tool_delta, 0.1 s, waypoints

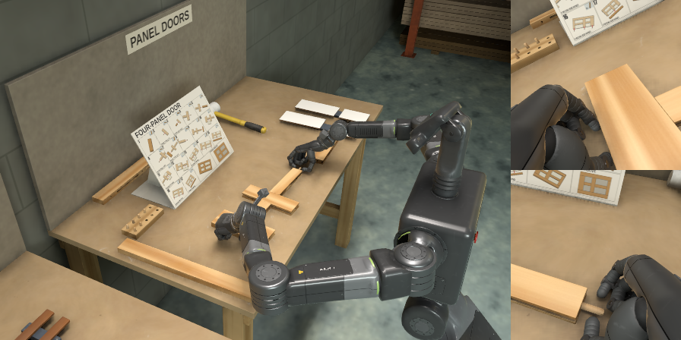R 180 1098 1593, -26 88 -40, -84 0 54, 14, tips 17 27 106, 17 68 107, 7 44 74, -10 40 66, -22 40 59. L -54 1084 1204, 16 95 26, 85 0 -52, 17, tips 15 -24 124, 15 -69 125, 6 -43 75, -10 -40 66, -21 -39 60. Base. Camera 1100, 1 57 82, 100 -1 0

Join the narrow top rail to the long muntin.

R500500485499501500501t500499500i501500500m500500500r500500500l500500501 L495500498500499500501t501500501i500501500m500500500r500500500l500500499 B500500500
